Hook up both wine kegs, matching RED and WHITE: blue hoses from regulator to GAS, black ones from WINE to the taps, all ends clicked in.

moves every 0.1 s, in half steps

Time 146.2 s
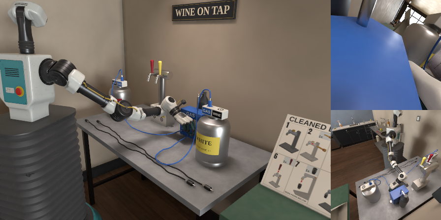C519 R536642570530595491560474424009t513537623i524562625m505560625r489543556l478541551e439599549

R508496525
R508494528
hold
R507492522
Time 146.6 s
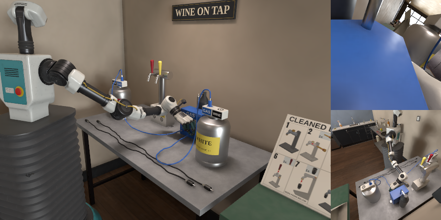C519 R537641571530595490559473424009t513538623i524563626m504560625r489543556l478541551e439598551

R503494515
R502496510
R500496506
R499496502
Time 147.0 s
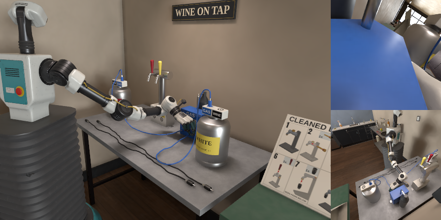C519 R536641571530595491560474424009t513538623i524563626m504560625r489543556l478541551e439599549

R497496500
R497496500
hold
hold
